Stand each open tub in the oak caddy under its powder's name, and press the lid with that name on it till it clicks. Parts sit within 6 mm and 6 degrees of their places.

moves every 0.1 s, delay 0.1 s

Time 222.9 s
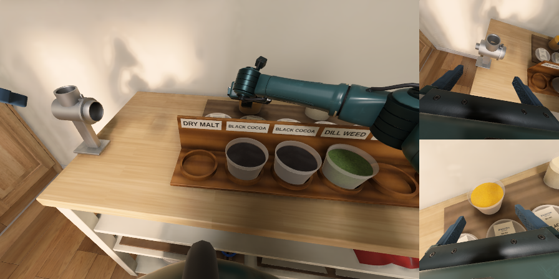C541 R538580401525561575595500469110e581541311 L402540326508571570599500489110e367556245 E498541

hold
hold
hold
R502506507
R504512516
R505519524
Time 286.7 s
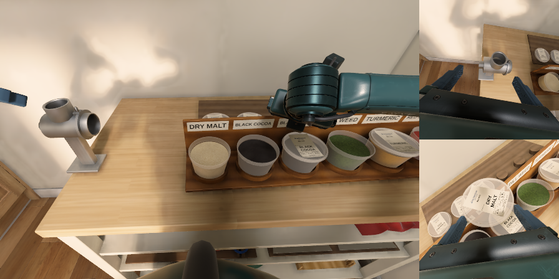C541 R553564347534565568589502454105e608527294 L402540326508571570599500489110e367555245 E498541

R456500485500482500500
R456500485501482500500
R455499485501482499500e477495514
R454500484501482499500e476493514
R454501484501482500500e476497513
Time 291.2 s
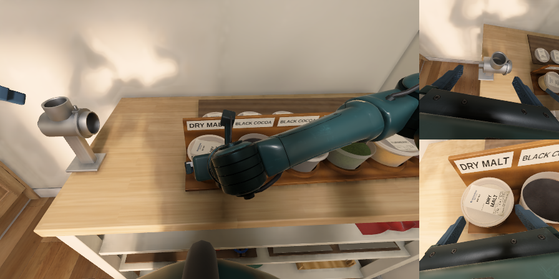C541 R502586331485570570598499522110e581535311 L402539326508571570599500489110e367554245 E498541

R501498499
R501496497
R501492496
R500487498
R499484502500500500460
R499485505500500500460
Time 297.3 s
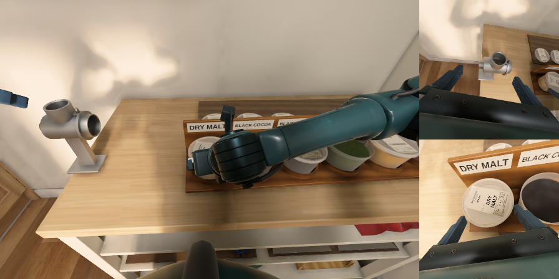C541 R502585331485575565598500522105e583535310 L402541326508571570599500489110e367556245 E498541

hold
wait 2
R500500499
R500502498
R500503498
R500504498500500499510
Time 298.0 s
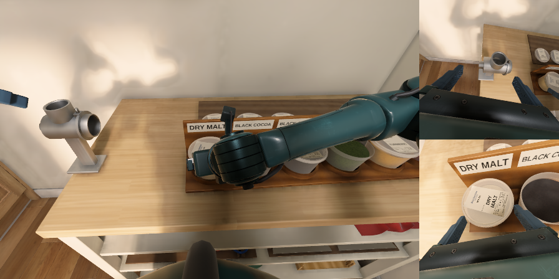C541 R502586331485574565598500521105e583536310 L402541326508571570599500489110e367556245 E498541

hold
hold
R500501500
hold
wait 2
R501490498
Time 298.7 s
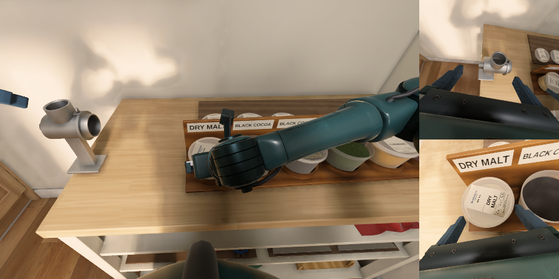C541 R502587330486574565598500521110e582536311 L402541326508571570599500489110e367556245 E498541

R502479497
R504467502499501500500
R508462512497501500500e512476492
R516468524494502499500
R523478534491503499500
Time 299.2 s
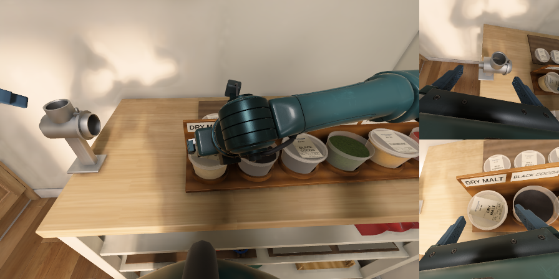C541 R505572333487576563598500521110e585528309 L402541326508571570599500489110e367556245 E498541

R526486539490503499500
R527490541490503498500
R527494541490503498500
R528497541490503498500
R528500541490503498500
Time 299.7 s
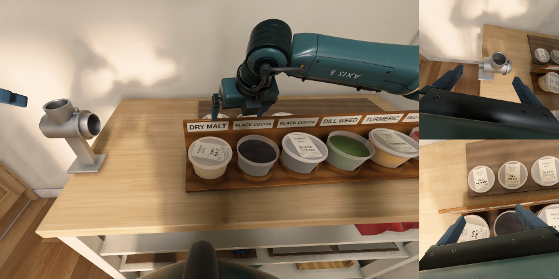C541 R520565355492587548599501515110e594526304 L402540326508571570599500489110e367556245 E498541

R527502541490503498500
R527506540490503499500
R527512539490504499500
R525521536491503498500
R521531531493502498500
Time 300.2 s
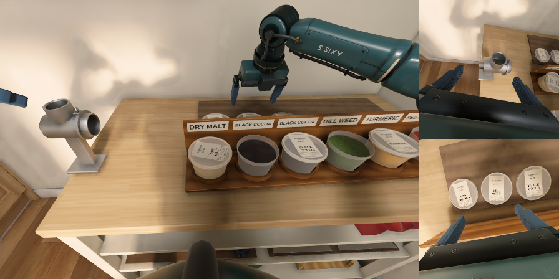C541 R535569376496595530600501509110e589528307 L402540326508571570599500489110e367556245 E498541

R516539522495502499500
R511544514497502499500
R506541505499501499500
R502533500
R500518498
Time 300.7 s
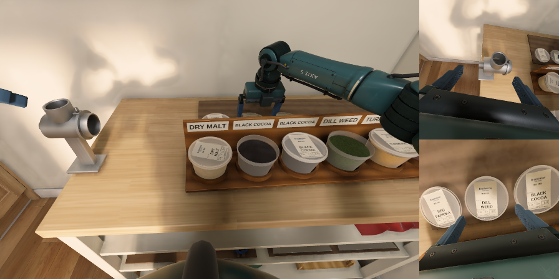C541 R541590385499598522600500506110e583537310 L402540326508571570599500489110e367556245 E498541

R500507499
hold
hold
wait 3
R499506496
R499513492
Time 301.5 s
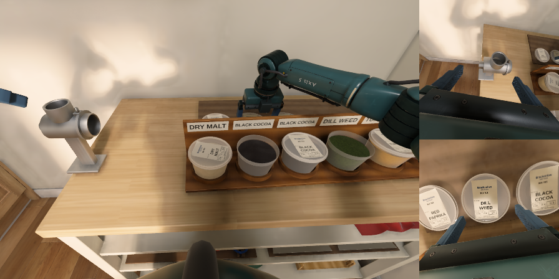C541 R541593385499597523600500506110e584540310 L402540326508571570599500489110e367556245 E498541

R499515495
R498513501
R498508502
R499503501500501500500
hold
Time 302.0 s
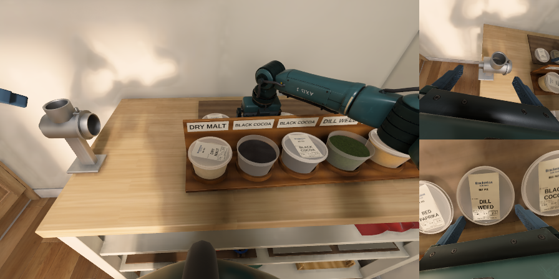C541 R541599383499597523600500506110e584543310 L402540326508571570599500489110e367556245 E498541

R500500500500500500495
hold
hold
hold
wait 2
R500500500500500500490
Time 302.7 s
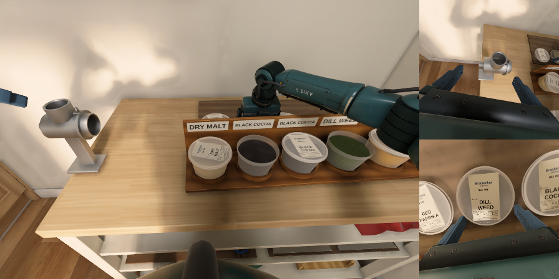C541 R541600383499597523600500505106e584543310 L402540326508571570599500489110e367556245 E498541

hold
hold
hold
R500494501
R500484501
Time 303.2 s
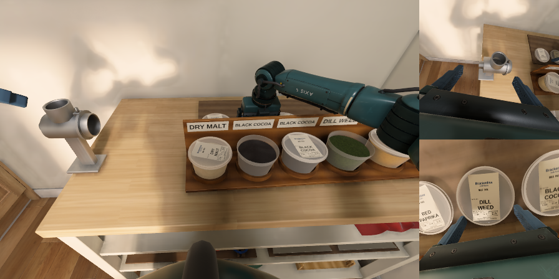C541 R541599383499597523600500505105e584543310 L402540326508571570599500489110e367556245 E498541

R500471500
R501460500
R506454498
R512454493501499500500
R520460485503498500500e527480486
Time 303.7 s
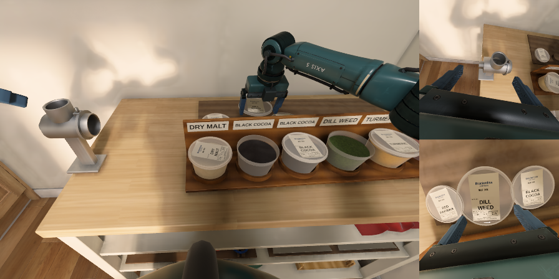C541 R542580383499597523600500506105e585535309 L402540326508571570599500489110e367556245 E498541

R528469478504498501500e538486479
R534477473505498501500e544493473
R537484471505498501500e545499468
R537490470505497501500e543500464
R538496468505497501500e541506461
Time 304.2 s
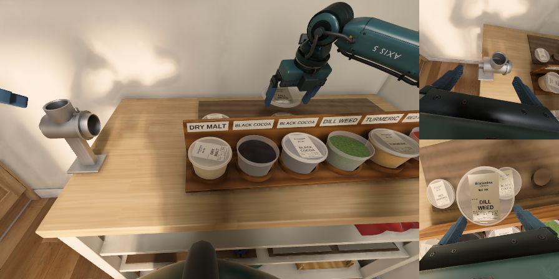C541 R559566369496595532600501510105e605529297 L402541326508571570599500489110e367556245 E498541

R539499468505497501500e538508458
R539500468505497501500
R538500468505497501500
R538500469505497501500
R538500469505497501500
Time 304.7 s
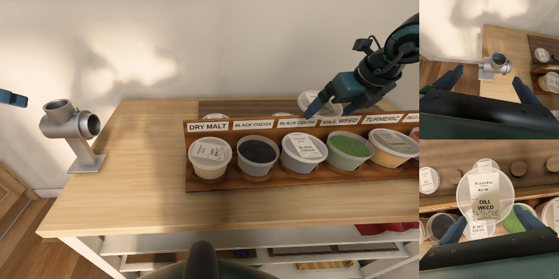C541 R580565351493590542599501516105e625533273 L402541326508571570599500489110e367556245 E498541

R538501468506497501500
R536507470505498501500
R533517473504498501500
R525524481504498501500
R513528493
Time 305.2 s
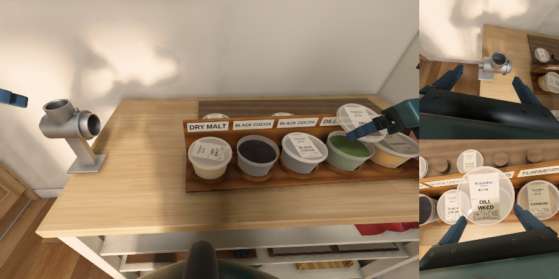C541 R599570335489586551598500520105e634538243 L402541326508571570599500489110e367556245 E498541

R504523501
R501513502
R500503501
hold
hold
hold
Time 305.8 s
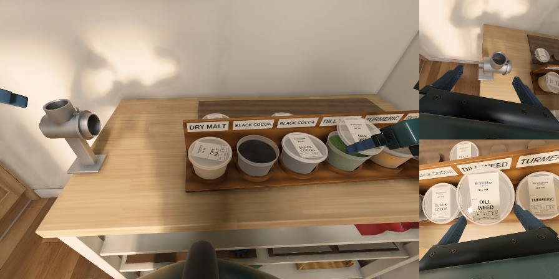C541 R601578335489585552598500521105e634539238 L402541326508571570599500489110e367556245 E498541

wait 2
R500502501497500499500
R500503501494500498500
R501505502491500497500
R501506502490500497500
R501506501490500497500
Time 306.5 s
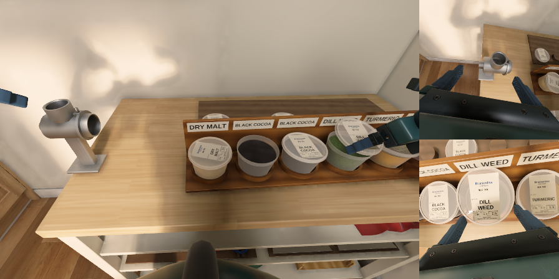C541 R601579336491589545598499521105e634539243 L402541326508571570599500489110e367556245 E498541

R500506501491500497500
R500506500493500498500
R500506500494500499500
R500507500
R500507500
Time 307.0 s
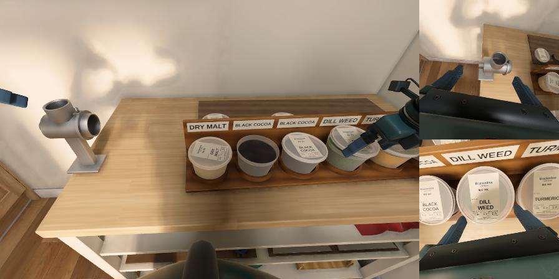C541 R601582336494595530598499521105e633539251 L402541326508571570599500489110e367556245 E498541

R500504501
R500502502
R499501503
R499500503499500499500
R499500502496500499500
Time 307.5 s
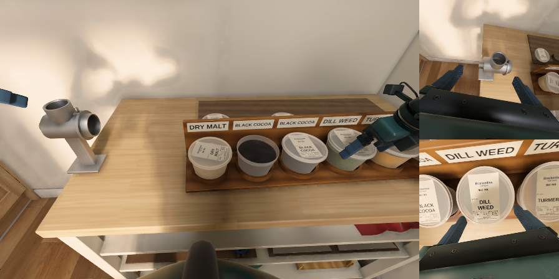C541 R601585337495595529598499521105e633539252 L402541326508571570599500489110e367556245 E498541

R500500502493500499500
R500501501493500498500
R500501501496500499500
R500500500498500500500
R500500500
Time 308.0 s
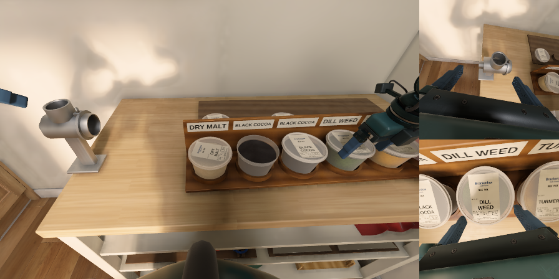C541 R601585337497598520598499521105e632539258 L402541326508571570599500489110e367556245 E498541

hold
hold
R500501500500500500510
hold
hold
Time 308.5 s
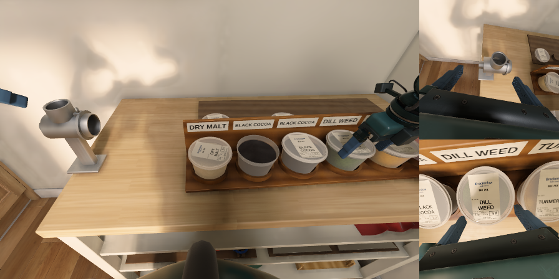C541 R601585337497598519598499521110e631539258 L402541326508571570599500489110e367556245 E498541

hold
R500498499
R501497497
R501495496
R501494498
R499493502502500500460
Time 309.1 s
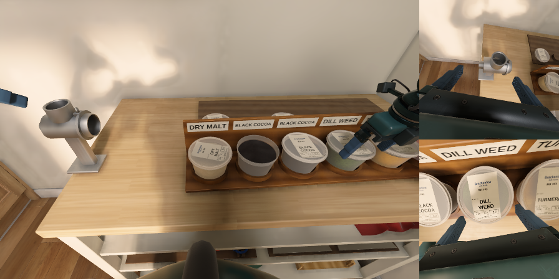C541 R601584336497598519598499521110e632538257 L402541326508571570599500489110e367556245 E498541

R498490508505500501460
R497489511508500502460
R497491512509500502460
R498494511510500502460
R498497511511500503460
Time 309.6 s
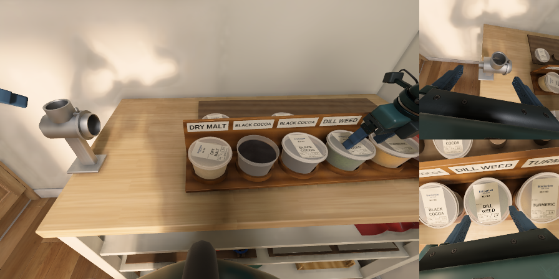C541 R600579340495595530598499521081e632538256 L402541326508571570599500489110e367556245 E498541

R498500511511500503460
R497501511510500503460
R498503509510500503464
R499505506510500502500
R499507504508500502500
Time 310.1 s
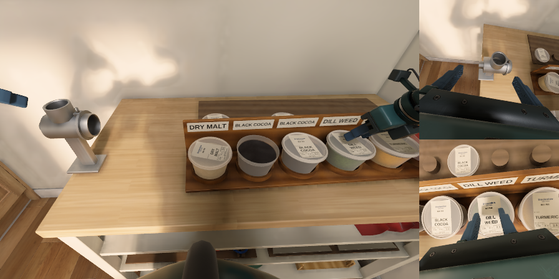C541 R599578346490587548598500521036e633539251 L402541326508571570599500489110e367556245 E498541

R499508503506500502500
R499510502504500501500
R500512500
R500513499
R500516499
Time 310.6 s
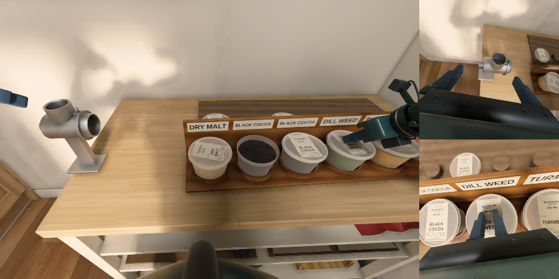C541 R599582348488581557598499521018e634539248 L402541326508571570599500489110e367556245 E498541

R500517499
R500517499
hold
hold
R500507499
R500497499496500500540
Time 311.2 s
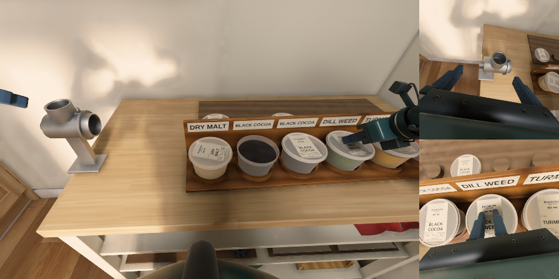C541 R599583348488580559598499521018e634539247 L402541326508570570599500489110e368556246 E498541

R500480499497500500540
R499463500499500500540
R495460506497500499540
R489466516494501498540e493491534 Le500499500
R482481527491501498540e487488548
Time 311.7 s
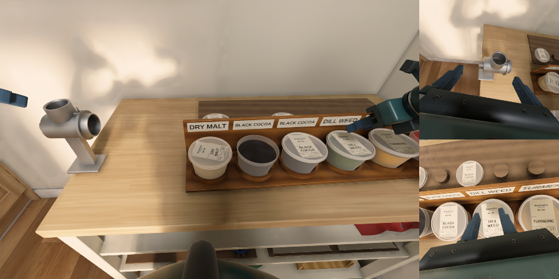C541 R598570348488583555598500521045e633538251 L402540326508571570599500489110e367556245 E498541

R477493535489501498540e479487558
R474500538488502498540
R474502538488502497538
R475507537489501497500
R476513536489501497500
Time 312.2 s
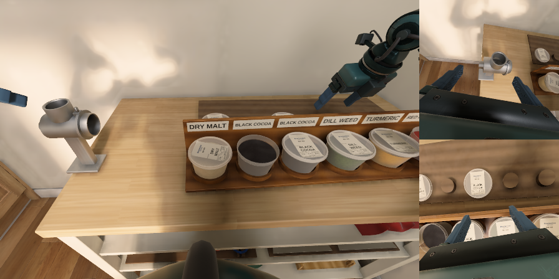C541 R586565366493593537598501518090e621532281 L402540326508571570599500489110e367555245 E498541

R479523532490501497500
R482533527492501498500
R488541518495501499500
R494544509497500499500
R498540502
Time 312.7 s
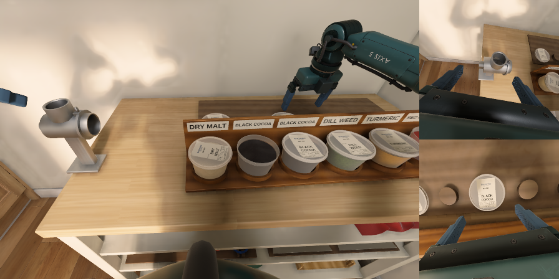C541 R575579382496598520599500517110e601534301 L402540326508571570599500489110e367555245 E498541

R500531499
R501518498
R501507499
R500502500
R500501500
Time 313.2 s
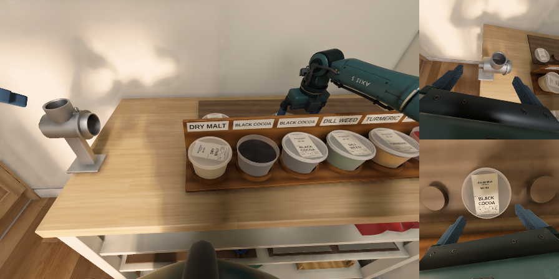C541 R575593383497598519599500517110e600540301 L402540326508571570599500489110e367556245 E498541

hold
hold
hold
R501507499
R501514499
R500515501500499500500
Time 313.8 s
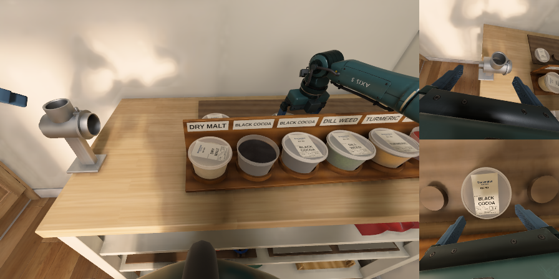C541 R575594382497598519599500517110e601540301 L402540326508571570599500489110e367556245 E498541

R500512504
R499507504
R499503503
hold
hold
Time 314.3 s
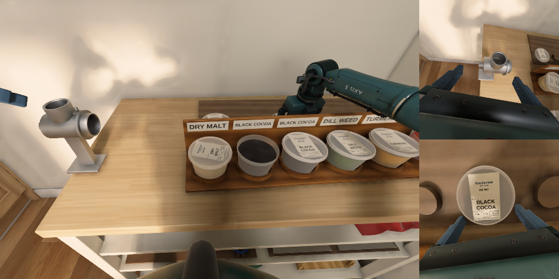C541 R575599384497598519598500518110e599542302 L402540326508571570599500489110e367556245 E498541

R501500500500500500495
hold
hold
hold
R500500500500500500490
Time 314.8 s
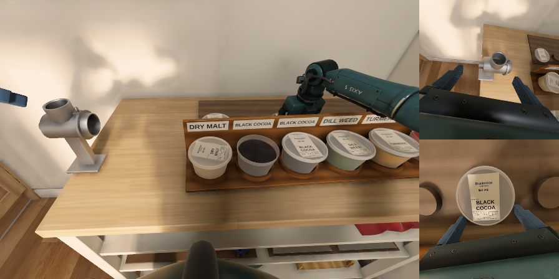C541 R575599384497598519598500518106e599543302 L402540326508571570599500489110e367556245 E498541

hold
hold
hold
R500494500
R500485500
R499472500
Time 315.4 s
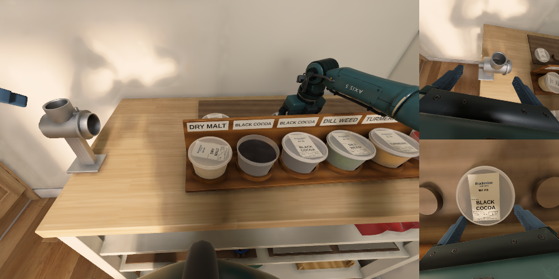C541 R575598384497598519598500518105e599542302 L402540326508571570599500489110e367556245 E498541

R499460501
R497453498
R492452492501500500500
R487458484503500501500e513481488
R481466474505499501500e520484483
